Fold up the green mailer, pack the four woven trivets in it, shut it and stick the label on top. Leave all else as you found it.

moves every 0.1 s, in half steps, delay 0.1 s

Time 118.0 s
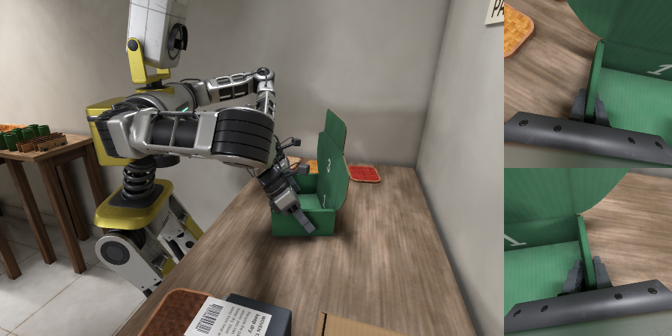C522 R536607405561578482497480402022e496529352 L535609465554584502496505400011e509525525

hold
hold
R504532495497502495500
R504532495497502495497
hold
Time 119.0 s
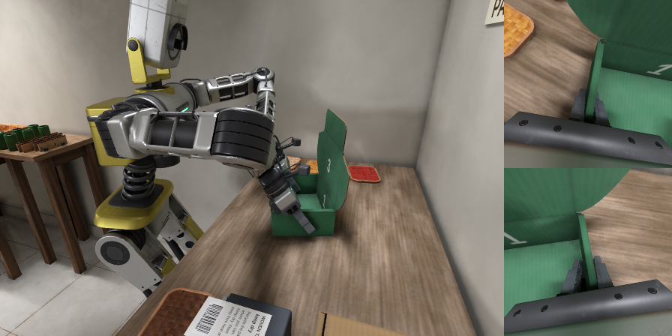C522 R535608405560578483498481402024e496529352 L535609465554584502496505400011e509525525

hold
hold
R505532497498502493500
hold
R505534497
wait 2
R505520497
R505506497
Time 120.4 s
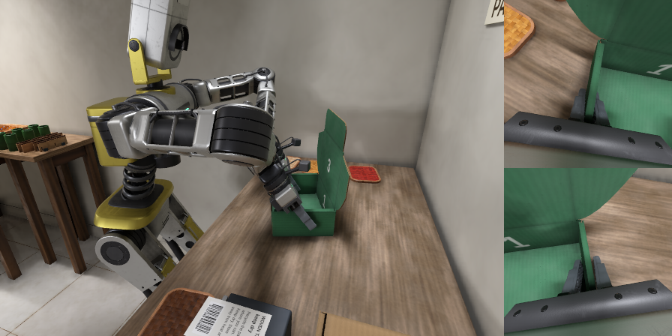C522 R536605405561577483498480402019e496528351 L535609465554584502496505400011e509525525

R501502498498500499497
hold
R501502498500502500497
hold
R501502498497500500497
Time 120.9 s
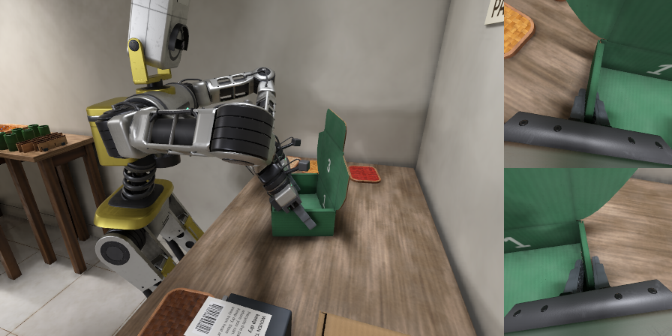C522 R536605405562577483498481402018e496527351 L535609465554584502496505400011e509525525

R501502498497500500497
R501502498497502500497
hold
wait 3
R503504497497500500497
hold
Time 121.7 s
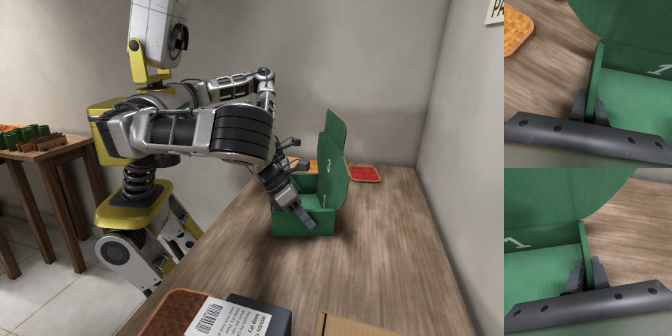C522 R536605405562577484498481402017e496527351 L535609465554584502496505400011e509525525

R501504496497502500497
R501504496497502500497
hold
R503504497497502500491
R503510497497502500492
R501514496
R501520496
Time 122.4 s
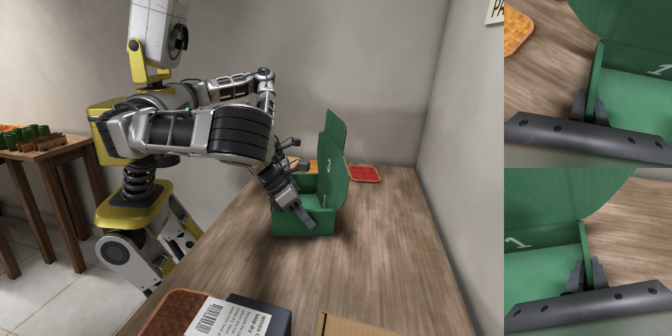C522 R536605405562577486499483402016e495528350 L535609465554584502496505400011e509525525

R502526494
hold
hold
R502532494
R502536494
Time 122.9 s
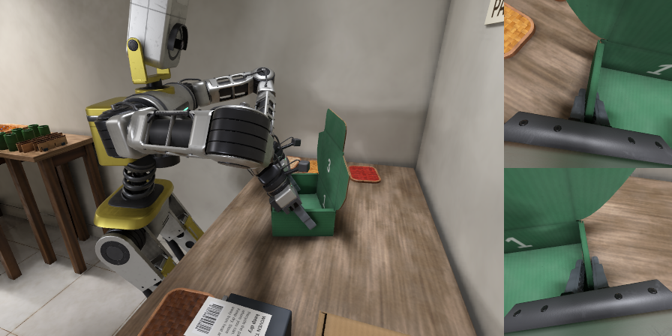C522 R536605405562577486499483401016e495528350 L535609465554584502496505400011e509525525

R501540496
R501542496
hold
hold
hold
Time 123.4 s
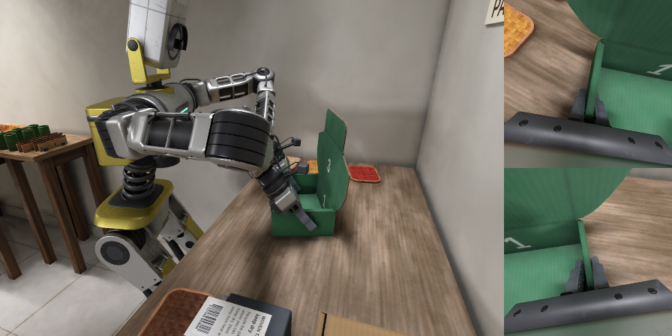C522 R536606405564576487498484401016e495529349 L535609465554584502496505400011e509525525

R499538494
R499540494
R499544494
R498544496489502504510
R498544496489502504507
R501534496
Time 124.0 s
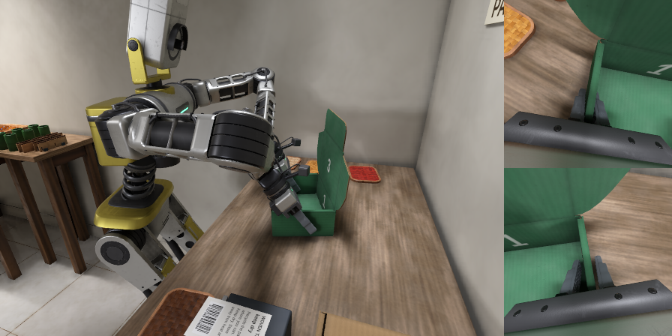C522 R536608405562577485499482402026e495530350 L535609465554584502496505400011e509525525

hold
hold
hold
hold
R501492498502502501521e499488502 L503500503504498498530
R497456497507504513500 L503486503503496503533
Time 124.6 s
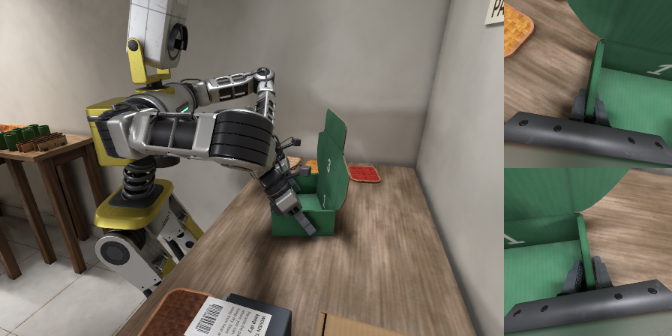C522 R536608404560579484499480402023e496530351 L535609465554584502496505400011e509525525

R491430498513506526500 L496454505501496518500
R482430501518506538500 L488426503497496536500
R480434502523506544500 L482412503494498546500e472442534
R480438502523504544500 L482418501492500548500e475456531
R486460504516502528500 L488448498493500531500
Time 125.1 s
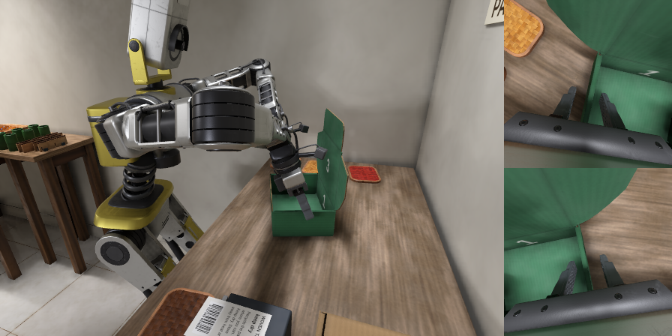C522 R532593404534594493498493400044e489519344 L533596466533594502498503400044e505516530

L493482499
hold
R500502500500500500500 L500502500
hold
hold
hold
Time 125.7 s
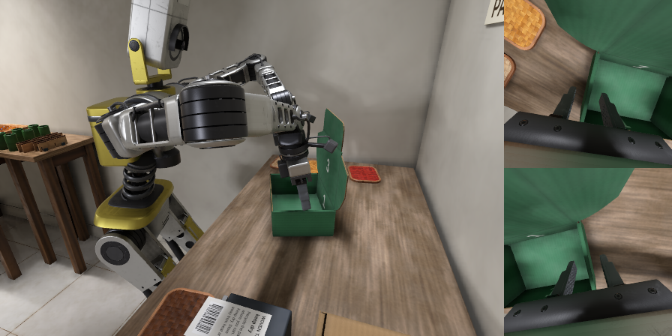C522 R531588404522598500498500400044e487518342 L532589465521598499498500400044e503513533

hold
hold
R500500500 L497502500
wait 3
B500500496
B501500485
B502500468
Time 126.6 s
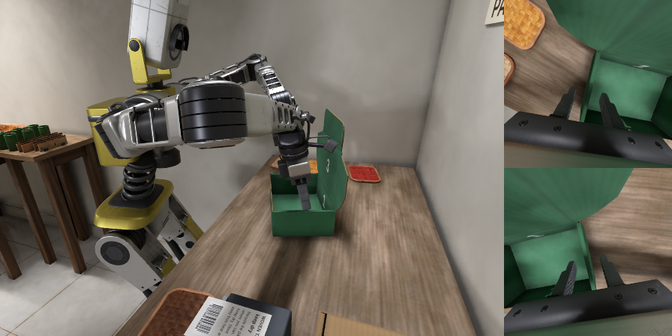C522 R530588404522598500497500400044e485518341 L531589465521598499497500400044e505514531

R498502499 L501500498 B503500453
R497500497 B504500441
L500500497 B505500434
R500500497 B505500431
B505499434
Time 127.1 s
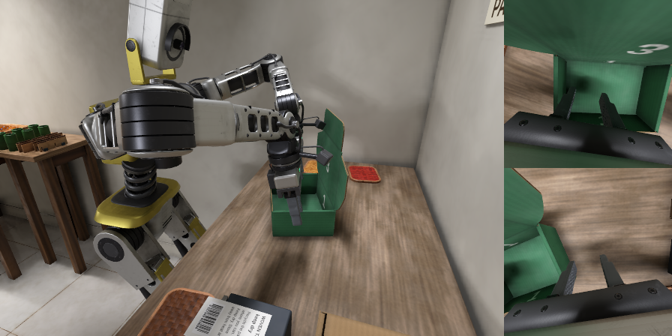C522 R523588385521598496480500402044e468518332 L535589445520598496480500402044e519514516

B504499441
B503500452
R500500503 B502500467
R502500504 L500500503 B501500484
L500500503
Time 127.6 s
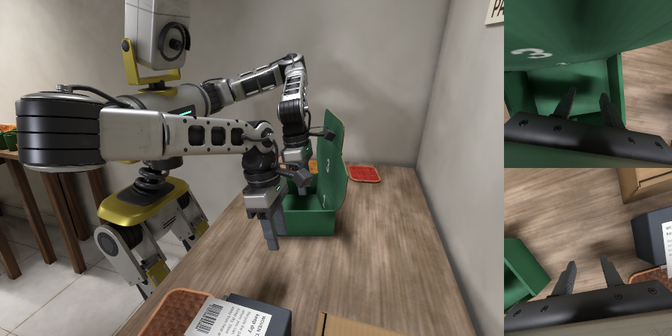C522 R510588366520598492461501408044e446518325 L534589422519598492461500408044e533514495

hold
hold
hold
R477508497497472503540 L499456507500494500540
R453514495497446507540 L498418522499486502540
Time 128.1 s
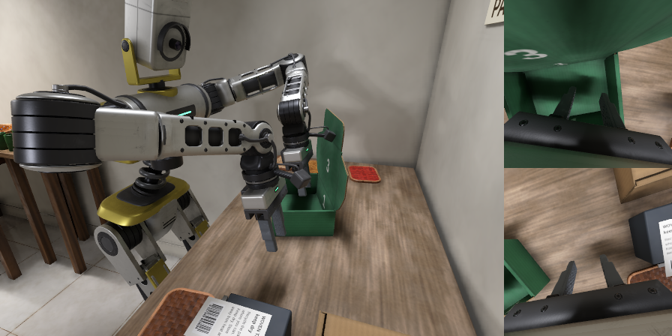C522 R510588366520598492462500407044e444518324 L534588422519598492460500408044e533512496

R441516494497436507540 L495428555497478503540
R444516493497434507536 L493464589499472504530e478486588
R445518495495434509500 L493488607499468504500e473500601
R445516495495434509500 L492498609499468504500e467514605
R444516493495436509500 L492502612499468504500
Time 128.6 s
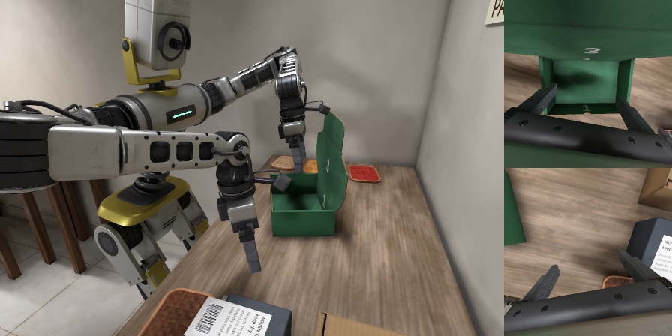C522 R495593364515599499521496402110e432522319 L532575442518598494483497402110e526510519

R445516492495436509500e459506490 L492502612499468504500
R442518492495434509500e459504493 L492502612499468504500
R442516492495434509500 L494500610499468504500
R442516492497434510500 L495500612500468503500
R443516491495434509500 L496500610500468503500
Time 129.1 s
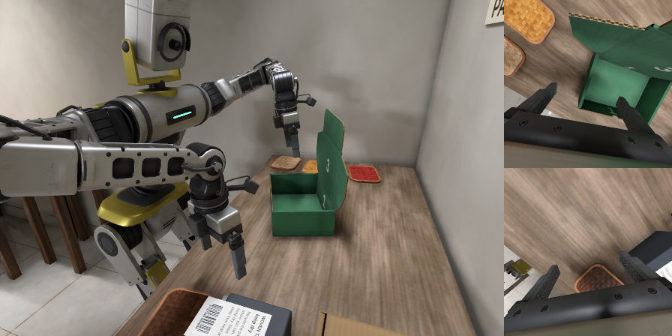C522 R481597362508600502569496428110e422524317 L530575469515599496510495401110e514520542

R443518491495436509500 L498500611499466504500
R448516492495440509500 L500500612501466506500
R468510495498462506500 L510502606501462506500
R488504498 L528502589499458504500
L559502545499458504500
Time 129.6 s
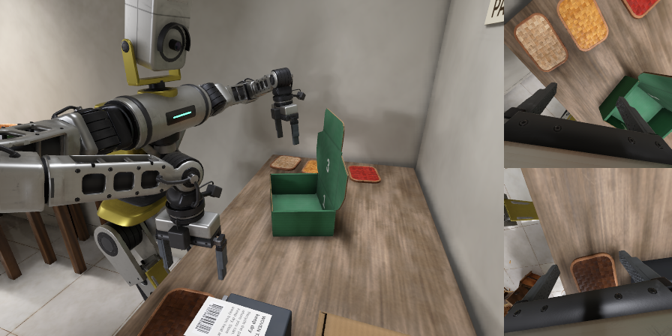C522 R468601360500600501596500473110e413528316 L530575497512599499540494409110e491541559

R501500498500500500500 L587502500501462506500
L602500472501466506500
L604500463499468504500e579432453
L604500463499468502500e575432445
L604500463499468502500e571438437
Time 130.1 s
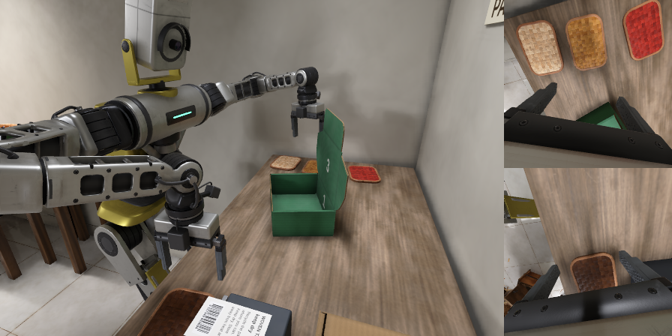C522 R467601360500600500596500474110e413528316 L552575499506600501569496428110e503532553

L604500463499468502500e568446429
L605500461499468502500e567458420
L605500461497468500500
L604502460496468502500
L600510462497468503500
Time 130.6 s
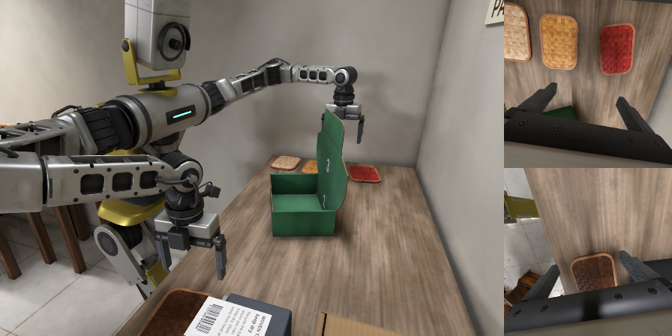C522 R467601360500600500596500474110e413528316 L582575488503600501589498454110e524518528

L596522464499470502500
L571554472499474502500
L542584483499480502500
L521604493500486500500e516548467
L508606496498490499500e508542483
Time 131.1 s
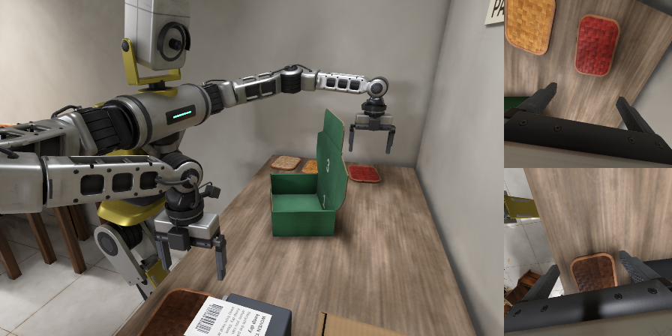C522 R467601360500600500596500474110e413528316 L599586482499600500597501476110e533525509

L501570498498494499500
L500526500
hold
hold
hold
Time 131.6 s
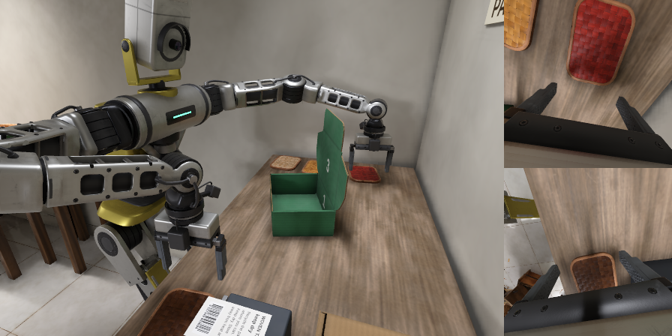C522 R467601360500600501596500474110e413528316 L600601481500600500598500480110e535531507

hold
hold
L500498500
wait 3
L502524507
L503548512
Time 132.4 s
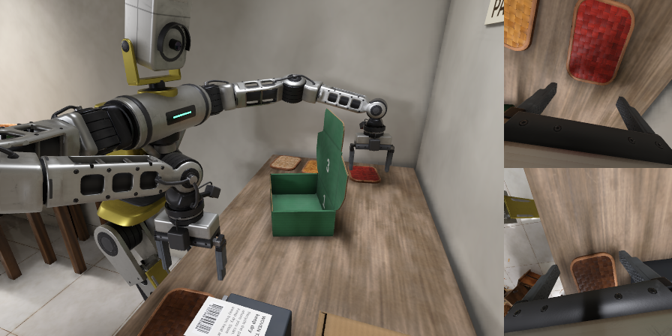C522 R467601360500600501596500474110e413528316 L601601481500600500598500480110e535531507

L502554510
L502542507
L502530507
L502522507
L502512510
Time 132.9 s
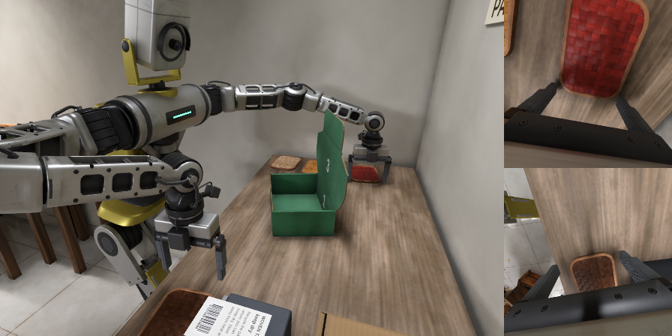C522 R467601360500600501596500474110e413528316 L601612484500600500598500480110e535537506

L501506511
L501502508
hold
hold
L500498500501500498460
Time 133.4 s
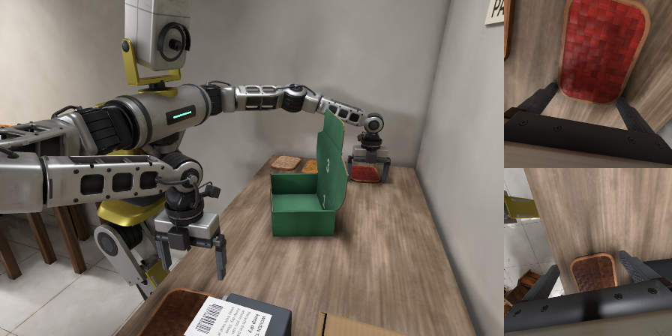C522 R467601360500600501596500474110e413528316 L601613486500600500598500480110e535538506

L500498500500500500460
L500500500500500500490
L500500500500500500490
L500500500502500501490
hold
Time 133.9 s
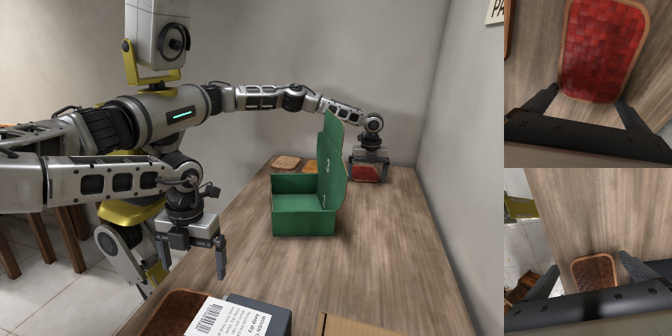C522 R467601360500600501596500474110e413528316 L601613486500600500598500480105e535538506

L501498498
L500488500
L500472500
L499446502
L500432500
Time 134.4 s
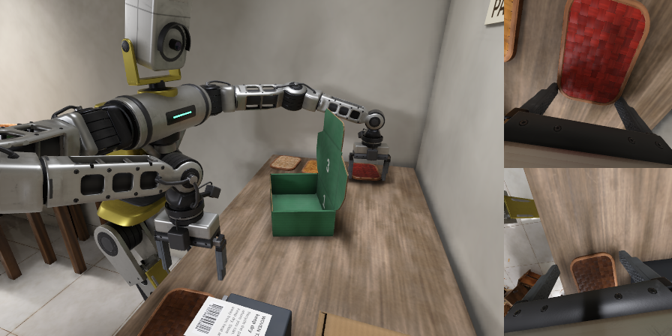C522 R467601360500600501596500474110e413528316 L601609486500600500598500480105e535537506

L500452500
L500484500500500500500
hold
L500500500
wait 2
R498524493 L479496517500526500500e487478536
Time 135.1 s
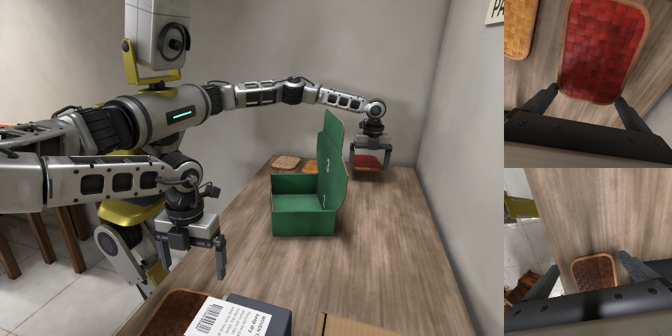C522 R467601360500600501596500474110e413528316 L601601486500600500598500480105e534532509

R497546485497500500500 L457492532500550500500e478474569
R496550486 L446490539500560500500e467480583
R499540492e501522498 L447492537500560500500e466488575
R498530493 L447492537500560500500
R498522493 L447492537502560501500
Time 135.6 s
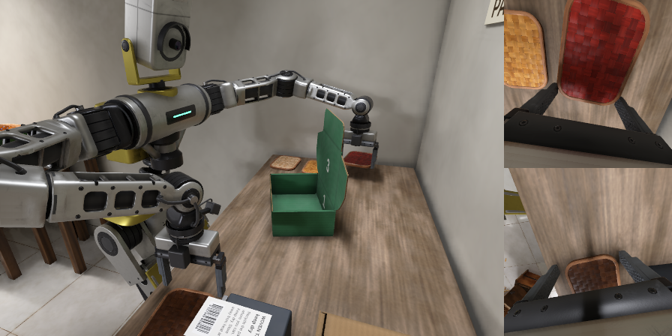C522 R467610357500600499596500474110e414531316 L591599493501600500582499443105e528528524

R498512490 L447490537502560501500
R496506489 L447492537502558501500
R498500493 L444490537502558501500
R500500497500500500460 L443490536499560502500
R501500498500500500460 L434490531499560502500
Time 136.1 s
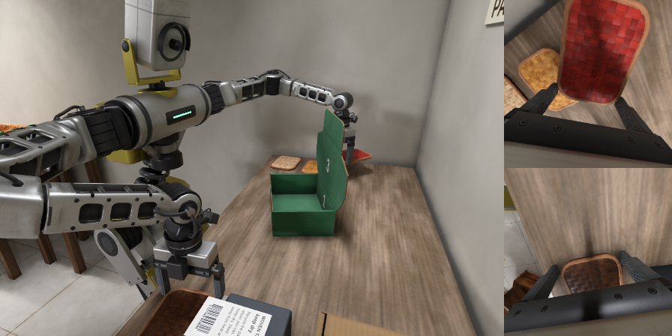C522 R466613355500600499596500474110e412533316 L577597503501600501539500408105e517529541

R500500500500500500490 L425488527502560501500
R500500500500500500490 L411486521502560501500
R499498502500500500490 L402484516500560500500
R497488503 L398484516500560500500
R495472509 L396484514502560501500e416544538
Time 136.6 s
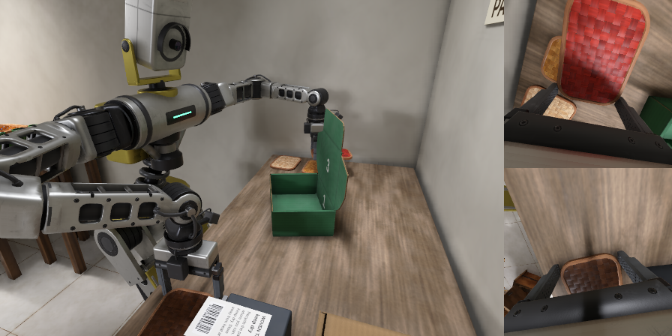C522 R466613355500600500596500474105e411533316 L552593510501600500478500402105e494538558

R490448522 L393486515500558503500
R484432533 L396486509500558503500
R487452523 L404486495502560501500
L419486471502560501500
L439490436500558503500e518496497
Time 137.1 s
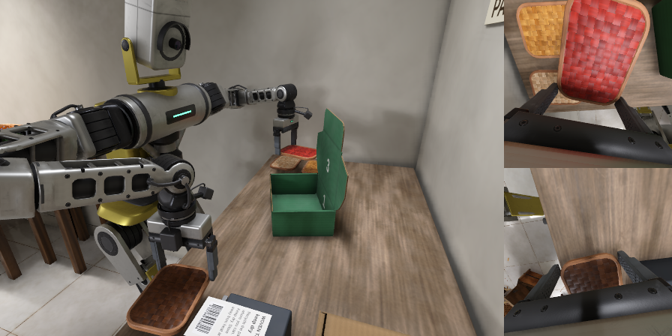C522 R464601360500600499596500474105e409530316 L528590512501600500434501425105e478547562

L459494408500556503500e570470487
L475494393499552502500
L486496389499548502500
L503498387499540502500
L520500388499534502500e624422410
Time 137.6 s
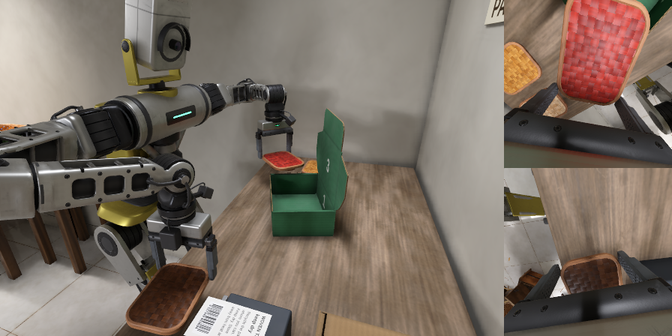C522 R464601360500600499596500474105e409530316 L517587486501600501404501471105e503533553

R500500500 L535500389499530502500e608428400
L542502390497528500500e591444393
L544506391497526500500e575460394
L542516400497524500500
L532552431500516500500
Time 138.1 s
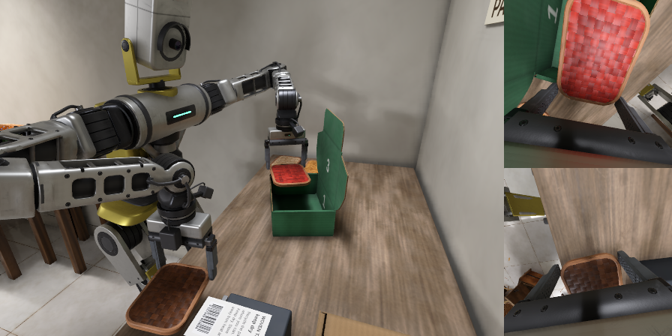C522 R464601360500600499596500474105e409530316 L527588457500600501400500498105e526520526

L520588465
L513598487497500500500
L508588496
L504564498e508522486
L501538498
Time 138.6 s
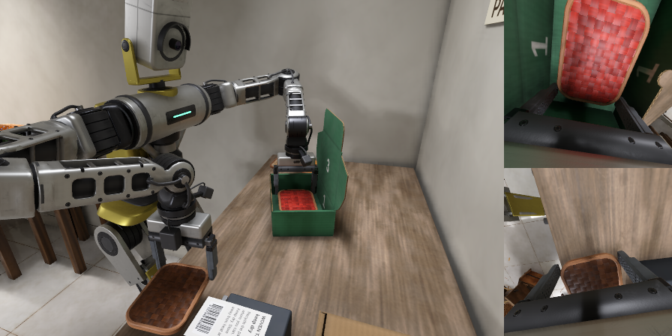C522 R464601360500600499596500474105e409530316 L531609451500600500400500503105e531528517

hold
L500504500
L500500500
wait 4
R500498500
hold
hold
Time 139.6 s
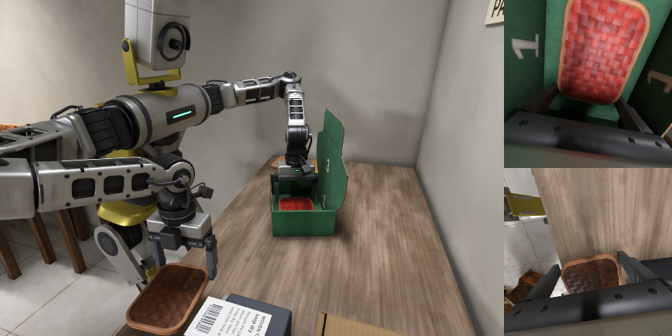C522 R464601360500600500596500474105e409530316 L531613451500600500400500503105e532529517

hold
L500500500500500500510
hold
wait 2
L500498503
L501496506
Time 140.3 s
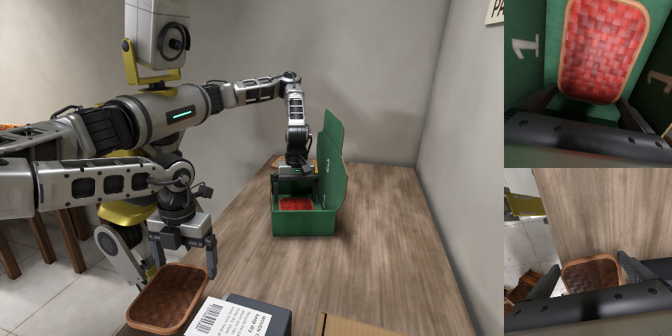C522 R464601360500600500596500474105e409530316 L531612451500600500400500503110e532529517

L499472507
L498432509
L495404509
L492398509
L492418529500504500500e473470540
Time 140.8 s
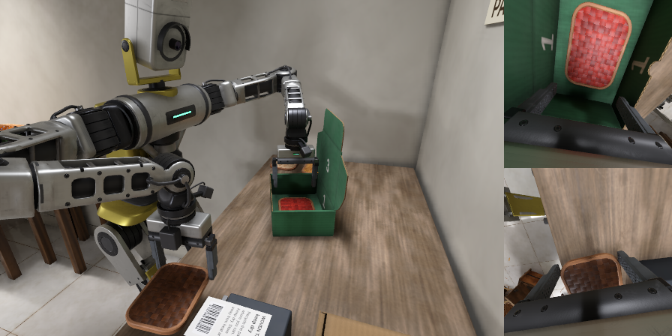C522 R464601360500600500596500474105e409530316 L530597453500600500400500503110e529524522

L494450565500508500500
L495478593500512500500
L494494603502512501500
L496500604502512501500
L496500604503512500500
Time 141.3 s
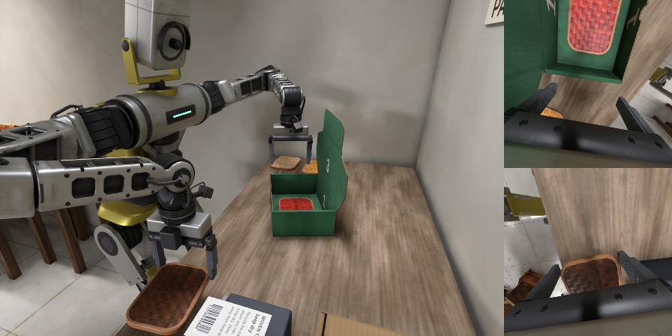C522 R464601360500600500596500474105e409530316 L529587473500600500401500511110e516525541

L495498606501512498500
L496498604500514500500
L511500598502514501500
L535500584503516500500e448534520
L564500554503516500500e497508500
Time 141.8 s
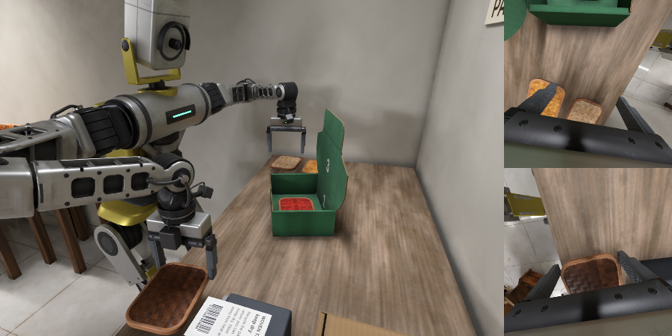C522 R463601360500600500596500474105e409530316 L529587500500600499403500524110e491539559

L588500514502514501500
L598506486501514498500
L598518476501514498500
L579542479501510498500
L546574488500506500500
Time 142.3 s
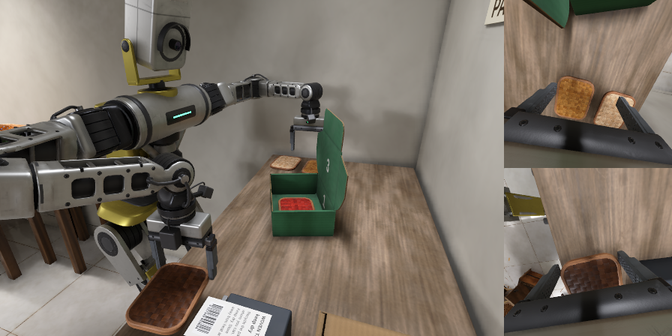C522 R464601360500600499596500474105e409530316 L554591501500600500407499537110e504533552

L517574495498504499500
L504540498500502497500
hold
L501500498
hold
